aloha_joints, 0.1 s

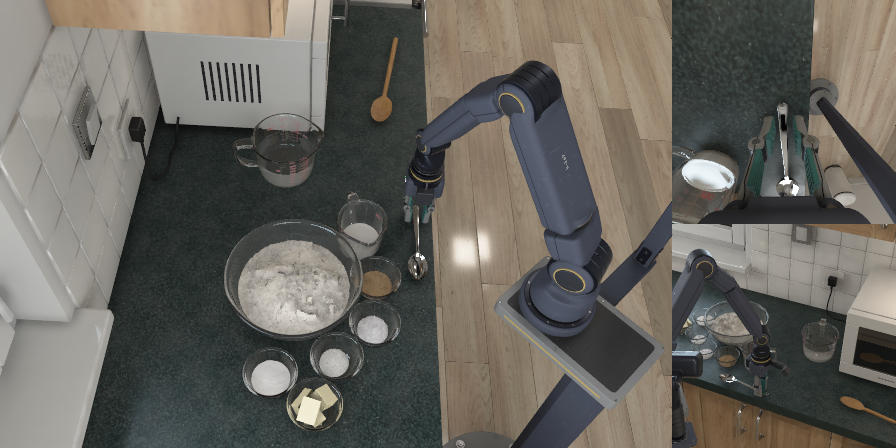R joints -13 28 -15 126 15 28 32, 440 0 15, 0 0 -100, -72 -69 0, 23. Camera -53 741 1182, 41 -42 -81, -68 -74 4
[-0.227, 0.482, -0.266, 2.201, 0.263, 0.487, 0.562, 0.24]

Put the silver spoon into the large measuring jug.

[-0.225, 0.488, -0.263, 2.202, 0.266, 0.481, 0.560, 0.00]
